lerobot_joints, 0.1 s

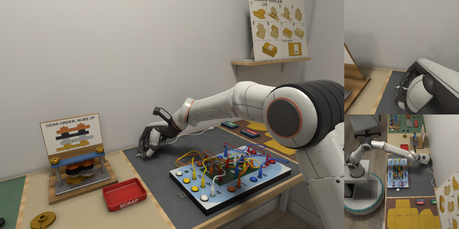R joints 7 30 82 38 43 -31, 814 77 -2, 7 56 -83, 99 -11 1, 0, tips 26 52 154, 27 77 156, 9 62 93, -14 58 83, -31 58 75. Torso joints 296. Base. Camera 90 313 419, 84 -44 -31, -48 -88 -3
{"j1.pos": 6.5, "j2.pos": 29.5, "j3.pos": 81.6, "j4.pos": 37.8, "j5.pos": 42.6, "j6.pos": -31.4, "grip.pos": 0, "thumb_x.pos": 25.7, "thumb_y.pos": 52.3, "thumb_z.pos": 154.3, "index_x.pos": 26.7, "index_y.pos": 76.6, "index_z.pos": 156.3, "middle_x.pos": 9.2, "middle_y.pos": 61.5, "middle_z.pos": 93.0, "ring_x.pos": -14.2, "ring_y.pos": 58.3, "ring_z.pos": 82.8, "little_x.pos": -30.5, "little_y.pos": 58.4, "little_z.pos": 75.1, "t1.pos": 295.7, "forward.pos": 0.0, "left.pos": 0.0, "turn_left.pos": 0.0}

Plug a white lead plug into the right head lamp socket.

{"j1.pos": 6.5, "j2.pos": 29.6, "j3.pos": 81.8, "j4.pos": 38.0, "j5.pos": 42.5, "j6.pos": -31.4, "grip.pos": 0, "thumb_x.pos": 25.5, "thumb_y.pos": 58.3, "thumb_z.pos": 151.7, "index_x.pos": 27.5, "index_y.pos": 71.5, "index_z.pos": 154.0, "middle_x.pos": 9.1, "middle_y.pos": 62.6, "middle_z.pos": 90.1, "ring_x.pos": -14.7, "ring_y.pos": 59.3, "ring_z.pos": 80.7, "little_x.pos": -30.3, "little_y.pos": 59.2, "little_z.pos": 72.7, "t1.pos": 295.6, "forward.pos": -0.1, "left.pos": 0.1, "turn_left.pos": 0.0}
